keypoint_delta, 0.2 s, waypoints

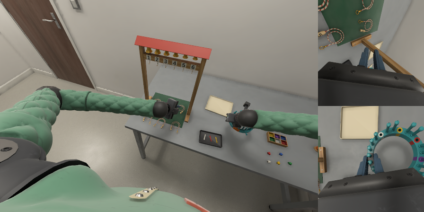R 445 718 460, 13 85 51, 97 -1 -24, 17. L 116 683 522, 55 65 53, 32 -75 58, 16. Head 17 51. Camera 825, 0 78 62, 100 0 0

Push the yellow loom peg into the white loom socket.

R522488516474500494443501514 L538496476491523486480518488 E500500
